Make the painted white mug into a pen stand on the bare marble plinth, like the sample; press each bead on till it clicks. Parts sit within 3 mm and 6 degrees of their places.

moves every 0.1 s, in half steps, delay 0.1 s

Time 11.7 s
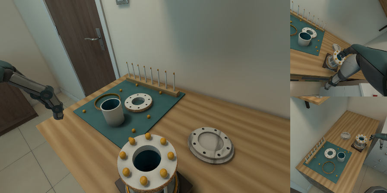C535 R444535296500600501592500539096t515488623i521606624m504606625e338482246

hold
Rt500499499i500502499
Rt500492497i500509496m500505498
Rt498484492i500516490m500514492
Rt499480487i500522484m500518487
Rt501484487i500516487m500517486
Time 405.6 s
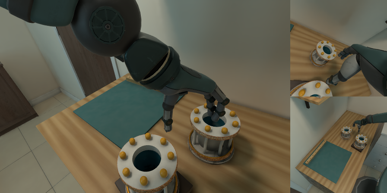C535 R516556310502600499597498526084t516498624i521598625m504597625e416456283

R486510541487474504500t499501500i500499500m500498500
R485510545484472504500t500508500i500495500m500497500
R486510546484470504500t500498499i500500499m500499500
R486512543486470502500t500506500i500497500m500496500
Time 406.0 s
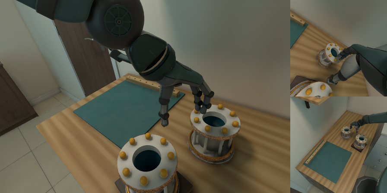C535 R513559318500599489590505543078t515502625i521594626m504595625e418458286

R486512543484468501500t500496500i500502500m500501500
R486514543484466501500i500501500m500501500
R488518542486468500500
R489526541487468498500
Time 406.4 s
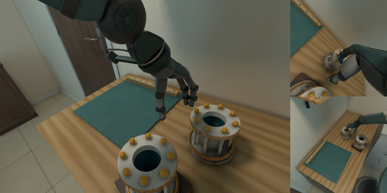C535 R511562328504597476575513565079t515500625i521594626m504594625e420460291

R491536537487470498500
R492546532487472498500
R495556524492478497500
R495562515494484497500
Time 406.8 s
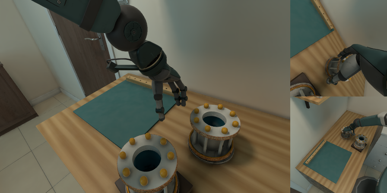C535 R509570335511594468560519578080t515500625i521594626m504594625e424464296

R497566506496490498500
R500566500
R502562496
R503554492
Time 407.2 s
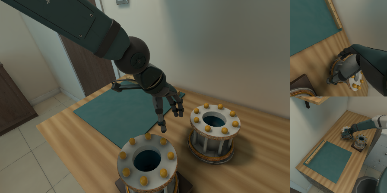C535 R509583335514593466555521581080t515500625i521594626m504594625e429469299

R504544490500502500500
R505536487
R505530487500502500500
R506526486500502500500
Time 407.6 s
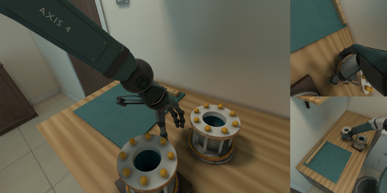C535 R510593333513593466556521580080t515500625i521594626m504594625e434474300

R507522487500504500500
R507518487
R507512487501502499500
R504508490500502500500
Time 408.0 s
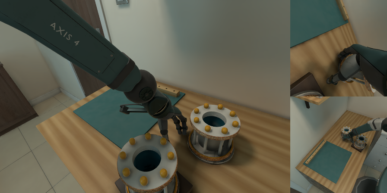C535 R512598330513593466558521579080t515500625i521594626m504594625e437477300

hold
R501502499
hold
hold
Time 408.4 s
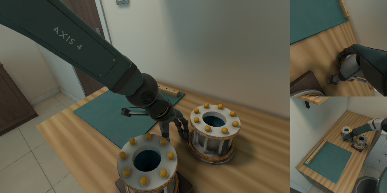C535 R512599329512593465559521578080t515500625i521594626m504594625e437477299

R503498497
R507498496
R509498497501502499500
R506500497
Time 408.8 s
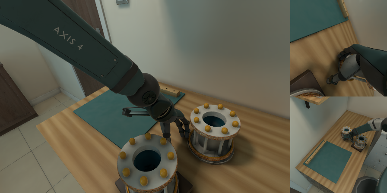C535 R513599329512593465559521578080t515500625i521594626m504594625e438477299

R503500500500500500500
hold
hold
Rm499500500
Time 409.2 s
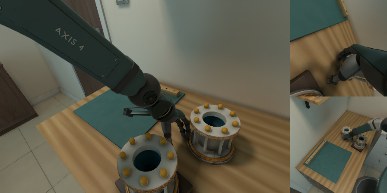C535 R514599329512593465559521578080t515500625i521594626m505594625e438478299

R500498500
R493496507500498500500
R484494515500496500500
R477486519500494500500
R477476519500494500500
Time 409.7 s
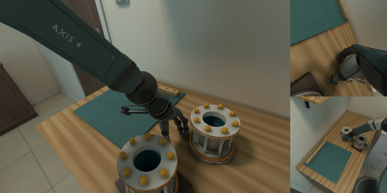C535 R511598331513593466558521579080t515500625i521594626m504594625e437477300

R484464515
R490456510
R494446506
R496438504
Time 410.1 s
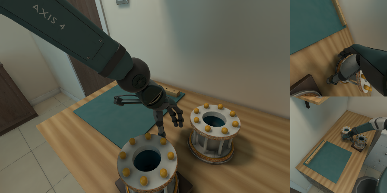C535 R508589334514593466556521580080t515500625i521594626m504594625e432472300

R499434501501504501500
R499432499504508502500
R500434494507514502500
R500436489508518503500
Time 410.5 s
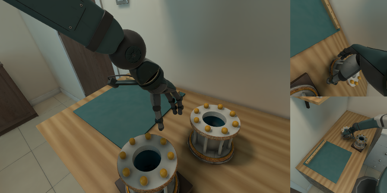C535 R508575334512594468559519579080t515500625i521594626m504594625e426465297

R502442484511522503500
R503448483513526502500
R505454482516530502500
R505460479516532502500
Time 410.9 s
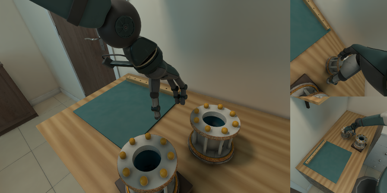C535 R508563331506597475572514569080t515500625i521594626m504594625e420460293

R506466475517532500500
R508472473517532500500
R508474473517530500500
R508476476517526498500
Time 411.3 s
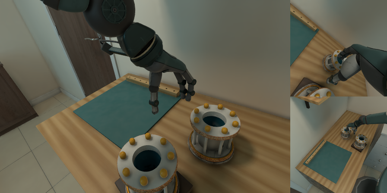C535 R509556327501599487586506551080t515500625i521594626m504594625e415457289

R508480479514522498500
R506482480511518497500
R505488485510514496500
R505490487509512497500
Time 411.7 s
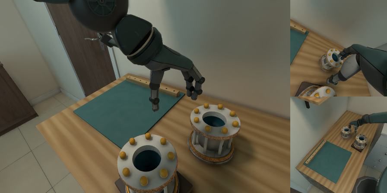C535 R510552323502600497593500537080t515500625i521594626m504594625e412455286

R504490490506508497500
R503494492504506499500
hold
hold
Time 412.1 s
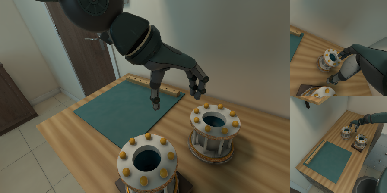C535 R511550321503600501595497531080t515500625i521594626m504594625e411454284

R500500500
hold
hold
hold
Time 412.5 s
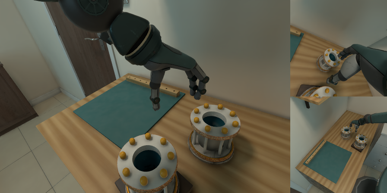C535 R511550321503600501595497531080t515500625i521594626m504594625e411454284

hold
hold
hold
hold
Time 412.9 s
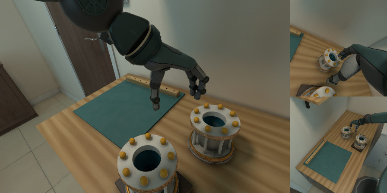C535 R511550321503600501595497531080t515500625i521594626m504594625e411454284

done
